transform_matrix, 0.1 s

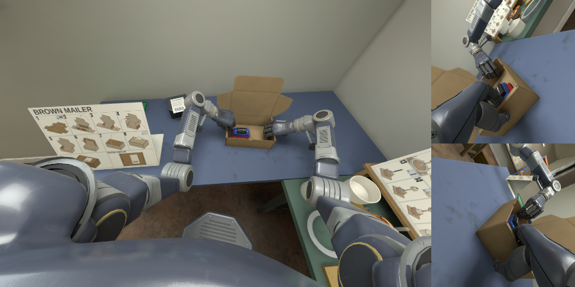R 598 -180 812, 36 24 -90, -28 95 14, 28, tips 17 25 123, 23 69 125, 3 67 126, -13 67 123, -28 66 110. L 569 48 842, 26 -13 -95, 2 99 -14, 4, tips 15 -35 124, 20 -54 125, 4 -54 125, -13 -53 122, -29 -51 110. Base. Head 12 57. Camera 101 13 1427, 53 11 -84, 20 -98 0
right matrix: -0.890 -0.278 0.362 0.598 -0.200 0.950 0.239 -0.180 -0.410 0.140 -0.901 0.812; gripper: 0.028; thumb: 0.017 0.025 0.123; index: 0.023 0.069 0.125; middle: 0.003 0.067 0.126; ring: -0.013 0.067 0.123; little: -0.028 0.066 0.110
left matrix: -0.964 0.016 0.264 0.569 -0.020 0.991 -0.135 0.048 -0.264 -0.135 -0.955 0.842; gripper: 0.004; thumb: 0.015 -0.035 0.124; index: 0.020 -0.054 0.125; middle: 0.004 -0.054 0.125; ring: -0.013 -0.053 0.122; little: -0.029 -0.051 0.110
base: 0.000 0.000 0.000
head: 0.202 1.000

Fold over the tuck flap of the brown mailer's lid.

right matrix: -0.919 -0.184 0.348 0.598 -0.136 0.978 0.157 -0.180 -0.369 0.097 -0.924 0.842; gripper: 0.031; thumb: 0.016 0.023 0.124; index: 0.021 0.070 0.125; middle: 0.003 0.070 0.126; ring: -0.013 0.070 0.122; little: -0.028 0.072 0.109
left matrix: -0.966 0.014 0.257 0.569 -0.021 0.991 -0.134 0.048 -0.256 -0.135 -0.957 0.836; gripper: 0.000; thumb: 0.016 -0.067 0.110; index: 0.020 -0.033 0.115; middle: 0.004 -0.049 0.123; ring: -0.012 -0.047 0.119; little: -0.028 -0.049 0.109
head: 0.203 1.000
